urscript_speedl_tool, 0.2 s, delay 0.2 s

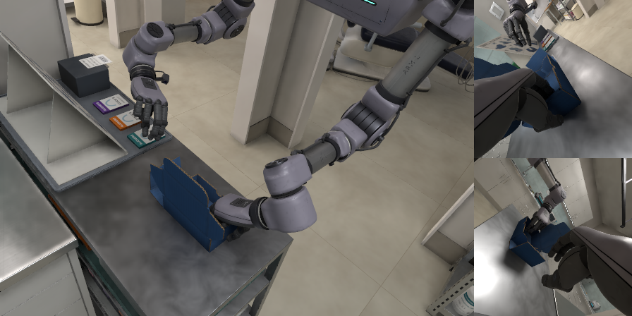R -134 584 679, -7 80 -59, 56 -46 -69, 37, tips 15 21 125, 23 73 125, 5 73 125, -11 40 66, -27 37 59. L 69 675 474, -23 97 -6, 72 12 -68, 27, tips 15 -25 125, 22 -67 125, 5 -67 125, -11 -39 65, -27 -38 59. Base. Camera 697, 10 68 73, 99 -15 0

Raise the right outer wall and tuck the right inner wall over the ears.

speedl(in_tool([0.004, -0.006, -0.002, 0.00, 0.00, 0.00]), a=5) # right
rq_move(156) # right
set_thumb([0.000, 0.000, 0.000]) # right
set_index([0.000, 0.000, 0.000]) # right
set_middle([0.000, 0.000, 0.000]) # right
set_ring([0.000, 0.000, 0.000]) # right
set_little([0.000, 0.000, 0.000]) # right
speedl(in_tool([0.000, 0.000, 0.000, 0.00, 0.00, 0.00]), a=5) # left
rq_move(223) # left
set_thumb([0.000, 0.000, 0.000]) # left
set_index([0.000, 0.000, 0.000]) # left
set_middle([0.000, 0.000, 0.000]) # left
set_ring([0.000, 0.000, 0.000]) # left
set_little([0.000, 0.000, 0.000]) # left
set_base([0.000, 0.000, 0.00])
